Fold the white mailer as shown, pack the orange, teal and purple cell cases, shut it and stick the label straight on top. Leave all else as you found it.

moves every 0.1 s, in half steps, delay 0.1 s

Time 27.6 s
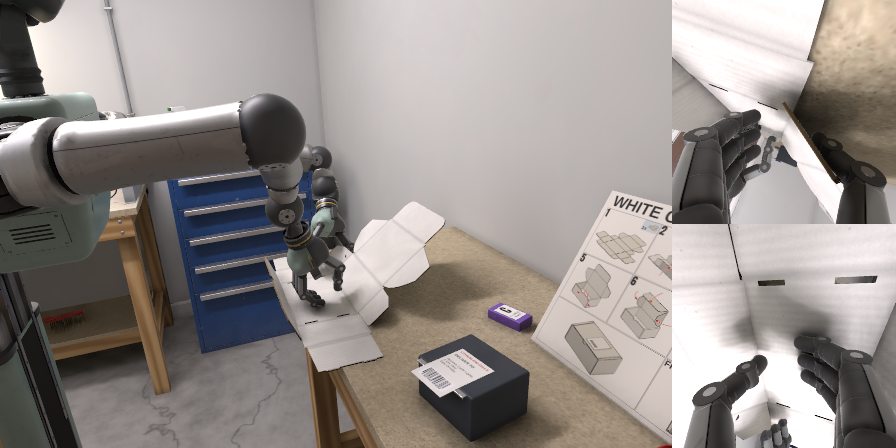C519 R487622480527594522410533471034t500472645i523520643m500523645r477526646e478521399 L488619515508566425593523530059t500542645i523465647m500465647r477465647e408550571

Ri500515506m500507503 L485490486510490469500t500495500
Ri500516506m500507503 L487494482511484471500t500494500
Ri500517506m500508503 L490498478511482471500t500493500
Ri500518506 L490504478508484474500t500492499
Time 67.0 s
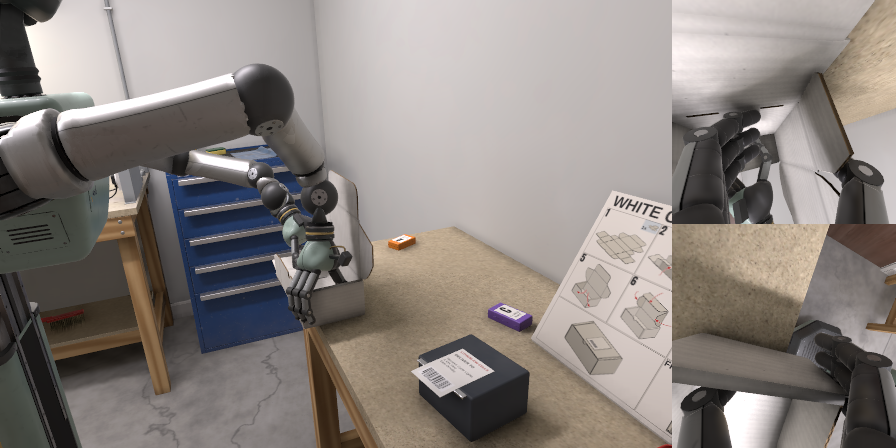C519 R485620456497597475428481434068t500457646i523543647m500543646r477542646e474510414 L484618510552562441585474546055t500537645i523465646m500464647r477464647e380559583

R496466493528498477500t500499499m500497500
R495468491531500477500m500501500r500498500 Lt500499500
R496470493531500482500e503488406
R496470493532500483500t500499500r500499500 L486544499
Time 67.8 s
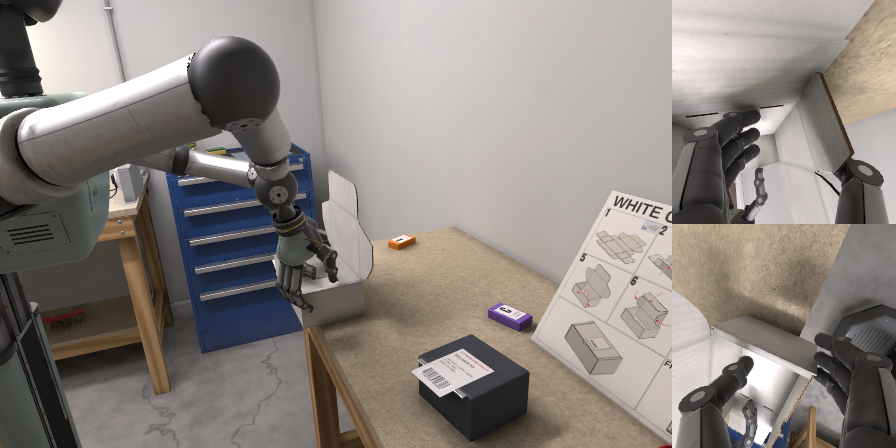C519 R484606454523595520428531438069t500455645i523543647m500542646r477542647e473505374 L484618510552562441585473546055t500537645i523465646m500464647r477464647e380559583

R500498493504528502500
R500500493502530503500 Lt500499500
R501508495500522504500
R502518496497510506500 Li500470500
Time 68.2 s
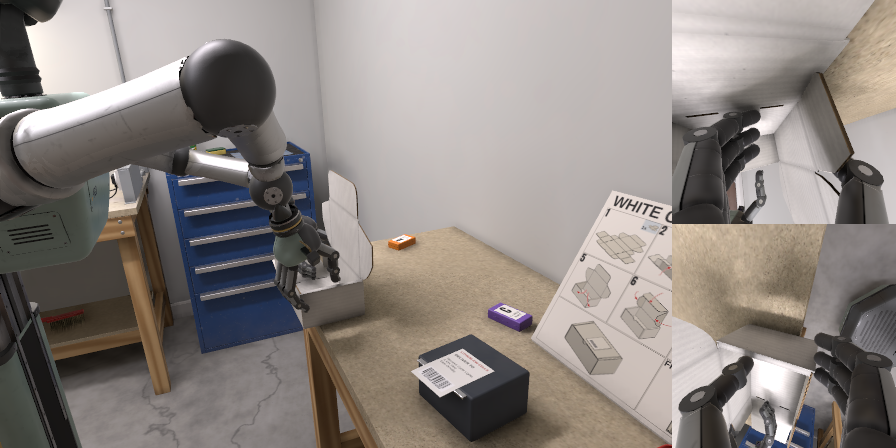C519 R484606453525595518416530454069t500455645i523543647m500542646r477543647e473506374 L484618510552562441585473546055t500537645i523465646m500464647r477464647e380559583

R503524501496502509500
R504526502496500509500
R502528499495500508500
Rt500501501 Lt500499500
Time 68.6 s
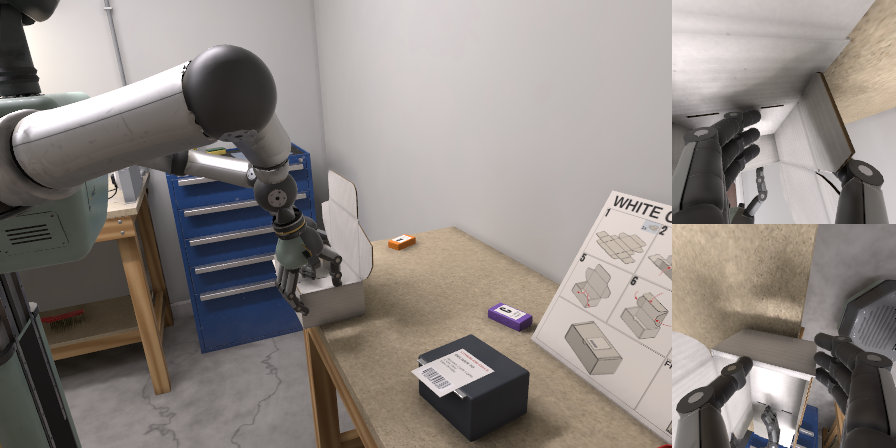C519 R484608453523596517415528455071t500454644i523543647m500542646r477543647e474507375 L484618510552562441584473546056t500538645i523466646m500464647r477464647e380559583

Rt500502501 Li500469500
hold
Ri500501500m500501500r500501500 Li500468499
R501496497500500504500t500500502i500503500m500503500r500503500 L491546501501502509500
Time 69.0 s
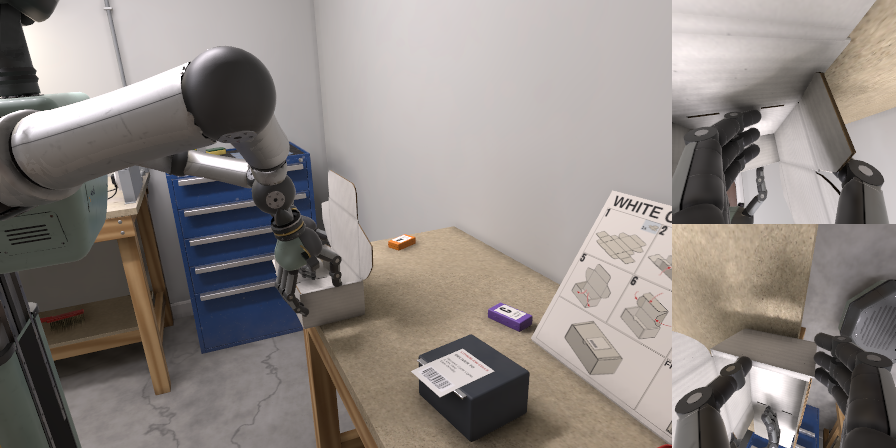C519 R484608453524596517415529455071t500454644i523543647m500542646r477543647e474507375 L484618510552562441584473546056t500538645i523466646m500464647r477464647e380559583

R496456498509500499500t500503502i500499500m500499500r500499500e485476467 L495550503498502520500
R501434513515504494500t500506501i500495500m500495500r500495500e484466472 L495548503499500519500
R504442530514510492500t500504500i500495500r500495500 L488546500503500510500i500469500
R514468555510516494500t500504499i500496500r500495500 L483546498t500501500i500471500
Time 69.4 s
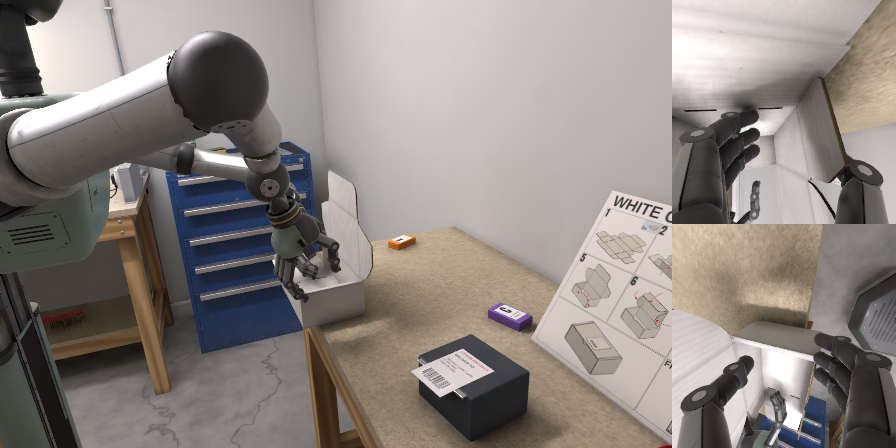C519 R485598456529592525415537462065t500457646i523540647m500540646r477540647e471502371 L485619510545565439587483547055t500537645i523464646m500464647r477464647e384558582

R524492576507522496500t500504499m500498500
R525518574503522498500t500500499i500499500m500499500r500499500 Li500471501
R522542557503516498500t500502500i500499500m500499500r500499500 Li500472501
R517566529502508499500t500501500
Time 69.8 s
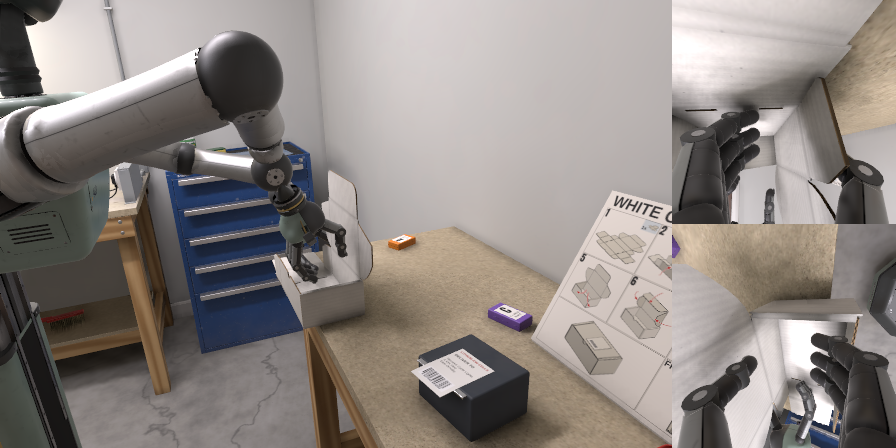C519 R490601470535591524412540476061t500459645i523539647m500538646r477538647e475505387 L485619510545565439587484547055t500537645i523464646m500464647r477464647e384558582

R512582509e512546528
R507580500 Li500473501
R503564501
R503550501
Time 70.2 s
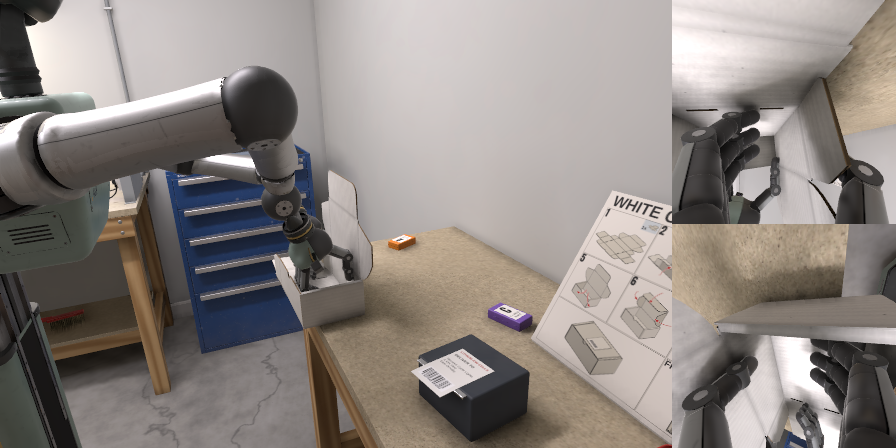C519 R491617471535591523411540477059t500461645i523538647m500538646r477538647e477514391 L485619510545565439587484547055t500537645i523465646m500464647r477464647e384558582

R502540499
R502526499 Li500473501
R504522500502500499500i500504502
Ri500507503m500503501
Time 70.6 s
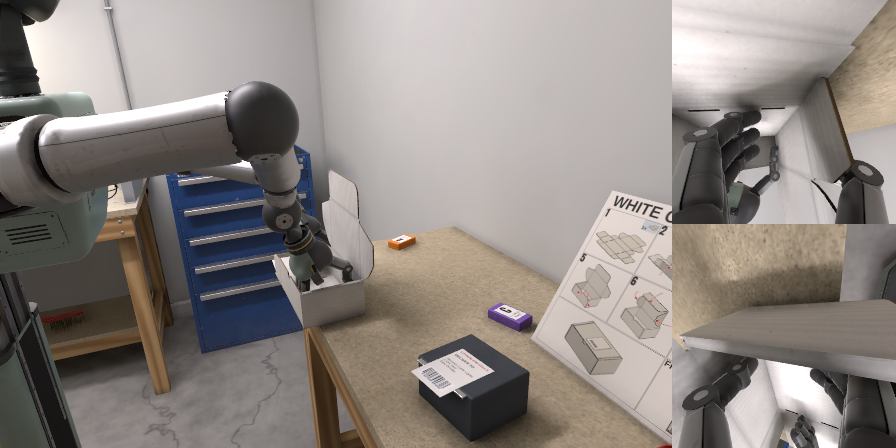C519 R491620471535591523411540477056t500461645i523532644m500535645r477538647e477517392 L485619510546565439587483547055t500537645i523466646m500464647r477464647e384558581

Ri500509503
Ri500510504m500505502
R506522499i500511504 L487530501
R506528499i500512504m500506502 L487510501i500471501r500499500
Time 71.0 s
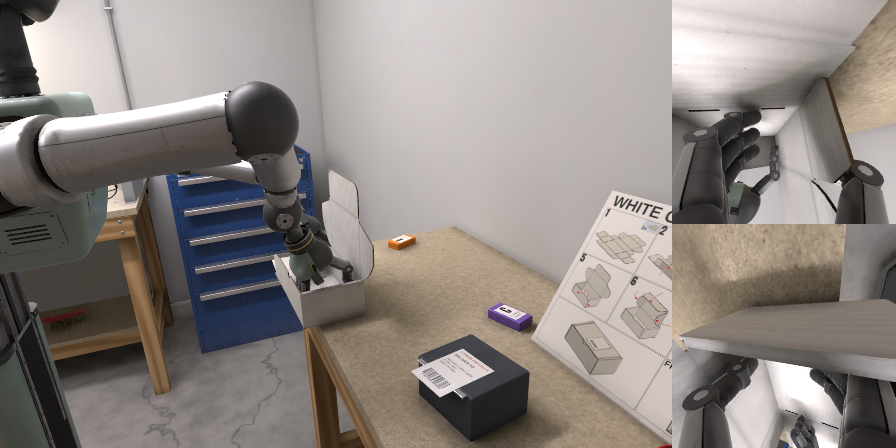C519 R491620471534591523411539477057t500461645i523532644m500535646r477538647e477517392 L485619510545565439587483547055t500537645i523466646m500464647r477464647e384558581

Ri500514505 L484504524499500505500t500502500i500468500m500498500r500498500
R506528499i500515505m500507502 L480506553494498510500
Ri500516505 L479508579495496512500m500498500r500498500
Ri500517505m500508502 L479506587503498512500i500495498
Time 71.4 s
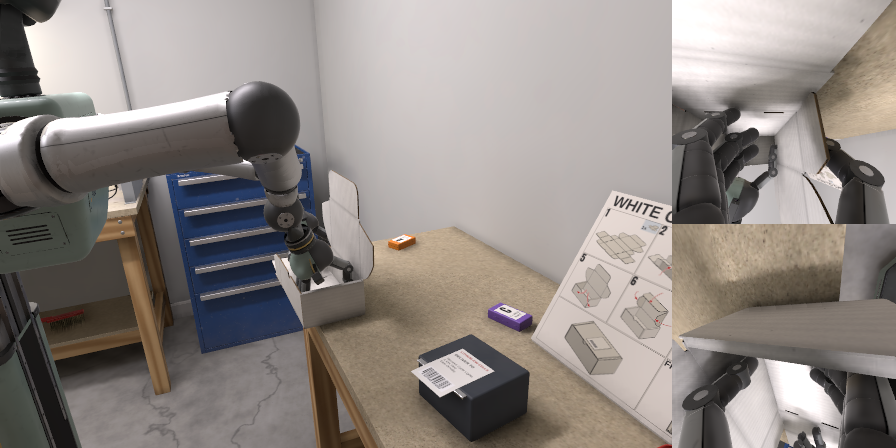C519 R491620472534592522411538477057t500461645i523533645m500535646r477538647e477517393 L481618520542566438587490549058t500539645i523438647m500463646r477463647e380555584

Ri500519504 L488504586507500512500i500504500
Ri500520504m500509502 L501500576510502513500i500513501
Ri500520504 L524500565515508514500i500521501
Ri500521504m500509502 L553498550520516514500i500520500
